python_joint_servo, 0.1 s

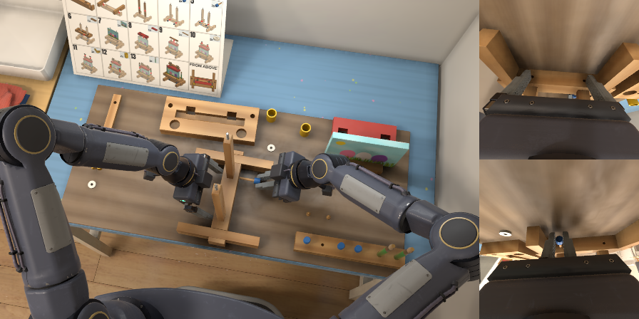R joints 38 70 43 97 -39 33 -71, 476 -71 29, 1 65 -76, -100 1 0, 14. L joints 10 55 16 110 -17 18 -74, 424 45 39, -1 -46 -89, 100 -2 0, 110. Torso joints 550. Base. Camera 110 -91 1166, 34 7 -94, 18 -98 -1
right.servo_j([0.660, 1.214, 0.746, 1.698, -0.680, 0.569, -1.247])
right.gripper.move(0.014)
left.servo_j([0.166, 0.954, 0.278, 1.912, -0.305, 0.311, -1.299])
left.gripper.move(0.110)
torso.move(0.550)
base.move(0.000, 0.000, 0.000)

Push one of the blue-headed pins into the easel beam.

right.servo_j([0.631, 1.217, 0.735, 1.700, -0.683, 0.550, -1.225])
right.gripper.move(0.000)
left.servo_j([0.163, 0.955, 0.277, 1.914, -0.305, 0.309, -1.297])
